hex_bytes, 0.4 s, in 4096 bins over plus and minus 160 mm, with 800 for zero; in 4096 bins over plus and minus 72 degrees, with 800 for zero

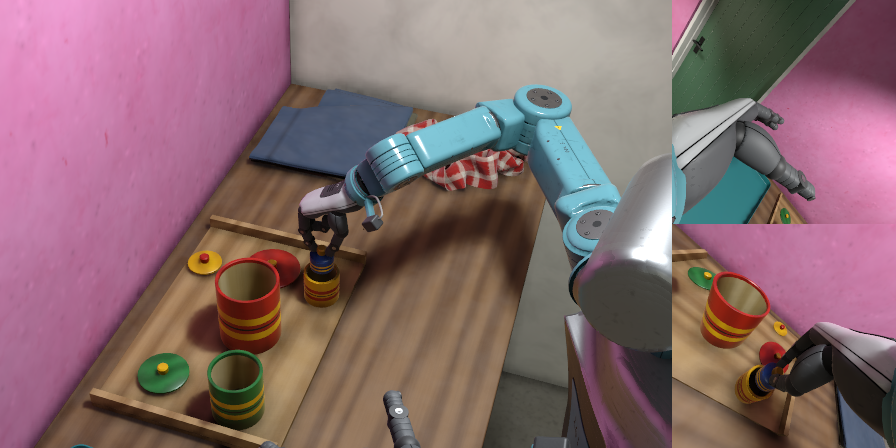R -10 982 1073, -2 100 1, -92 -2 38, 4, tips 15 33 124, 16 60 126, 6 44 64. L 7 625 454, -47 5 88, 88 -3 47, 96, tips 15 12 123, 21 -106 124, 4 -106 125. Base. Camera 1906, 1 66 75, 100 -1 0

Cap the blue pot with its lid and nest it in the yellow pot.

8027FE89B800800800FFF800800800800800800800800800800800800800800800000800800800800800800800800800800800800
